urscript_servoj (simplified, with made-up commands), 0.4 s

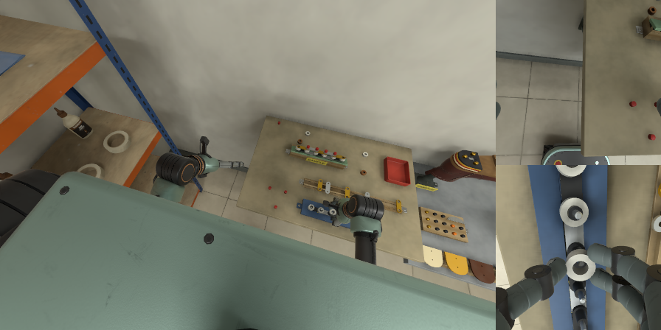R joints -14 7 105 6 -80 2, 381 -268 922, 18 0 -98, 98 -1 18, 17, tips 0 -18 145, 12 16 147, -12 17 147. L joints -28 4 138 12 -72 96, 392 205 1095, 60 -17 -78, -2 -98 20, 126, tips 0 75 145, 12 -74 147, -12 -74 147. Torso joints 945. Base. Camera 111 19 1687, 44 13 -89, 29 -96 0
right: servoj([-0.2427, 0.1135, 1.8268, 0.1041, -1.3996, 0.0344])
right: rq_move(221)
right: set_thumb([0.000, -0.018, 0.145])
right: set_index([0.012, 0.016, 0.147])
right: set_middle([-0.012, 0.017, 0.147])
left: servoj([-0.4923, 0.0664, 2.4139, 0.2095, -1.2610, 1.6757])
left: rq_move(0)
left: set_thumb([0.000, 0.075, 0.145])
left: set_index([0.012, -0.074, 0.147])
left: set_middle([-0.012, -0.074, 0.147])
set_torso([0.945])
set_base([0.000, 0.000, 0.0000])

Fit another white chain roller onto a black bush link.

right: servoj([-0.2316, 0.1125, 1.7821, 0.1073, -1.3728, 0.0292])
right: rq_move(252)
right: set_thumb([0.000, -0.013, 0.143])
right: set_index([0.012, 0.013, 0.146])
right: set_middle([-0.012, 0.013, 0.145])
left: servoj([-0.4919, 0.0674, 2.4135, 0.2100, -1.2609, 1.6764])
